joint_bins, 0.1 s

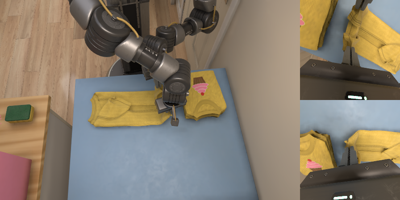R joints 77 -20 -124 44 -63 16 -26, 512 62 850, -9 -1 -100, 12 -99 0, 3. L joints 15 9 -59 111 16 -105 51, 392 47 854, 25 3 -97, 13 -99 0, 2. Torso joints 848. Camera 808 -69 1687, -39 7 -92, 21 98 -1

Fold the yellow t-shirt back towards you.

128 128 128 128 128 128 128 2 128 128 128 128 128 128 128 0 128
